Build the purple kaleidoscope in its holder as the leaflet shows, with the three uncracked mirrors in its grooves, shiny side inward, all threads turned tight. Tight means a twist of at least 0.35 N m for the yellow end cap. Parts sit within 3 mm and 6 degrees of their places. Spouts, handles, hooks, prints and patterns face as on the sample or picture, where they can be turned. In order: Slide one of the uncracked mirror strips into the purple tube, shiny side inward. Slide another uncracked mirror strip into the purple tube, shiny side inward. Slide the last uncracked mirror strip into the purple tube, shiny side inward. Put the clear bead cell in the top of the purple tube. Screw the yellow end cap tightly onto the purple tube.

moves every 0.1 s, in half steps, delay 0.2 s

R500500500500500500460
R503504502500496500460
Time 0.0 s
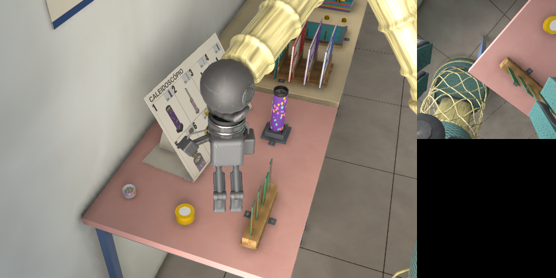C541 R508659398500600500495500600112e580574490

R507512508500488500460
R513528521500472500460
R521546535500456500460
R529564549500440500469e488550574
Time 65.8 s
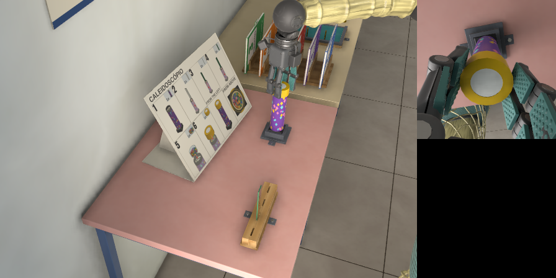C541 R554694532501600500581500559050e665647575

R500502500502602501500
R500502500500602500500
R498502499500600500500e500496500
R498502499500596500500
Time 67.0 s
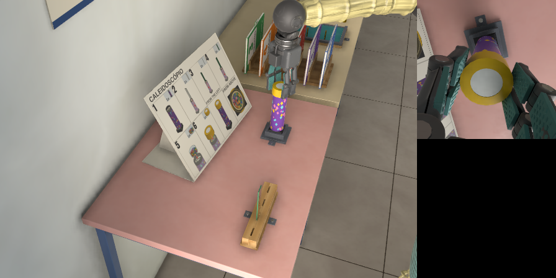C541 R554694532500600500561500421050e665644575

R501498498500480500500
R499498497500458500500
R499498497502430501500e499508502
R501498498500408500500
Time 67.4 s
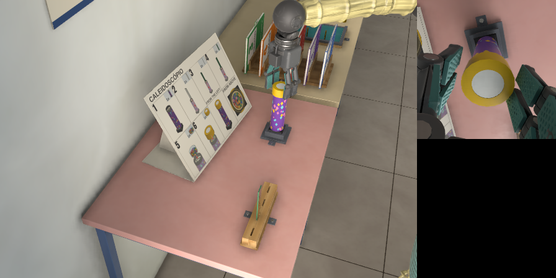C541 R554695532500600500563500423064e665645575

R501500498500398500500
R498498499500398500500e499506502
R499498497500398500500
R500500500500398500500
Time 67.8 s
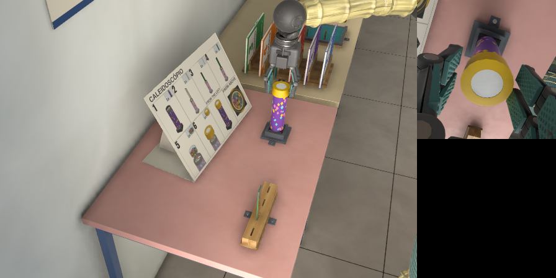C541 R554694532500600500597500477064e665646575

R500500500500398500500e496512502
R501500498500400500500
R499500497500400500500
R499498497502398501500
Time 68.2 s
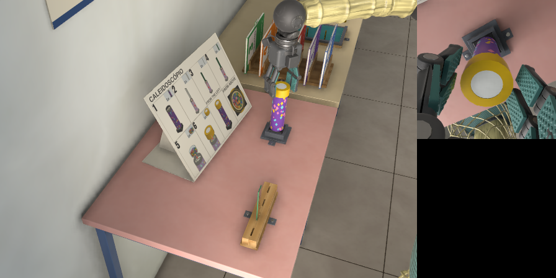C541 R554694532500600500586500550064e665648575

R499498497502398501500
R500498500500398500500e497508501
R500500500501398498500
R500500500501398498500
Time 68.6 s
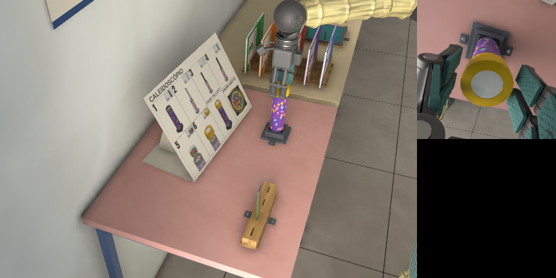C541 R554694532500600500529500596064e665648575

R499498497500400500500e501506503
R499498497500398500500
R501500498500398500500
R501500498500398500500e499510502
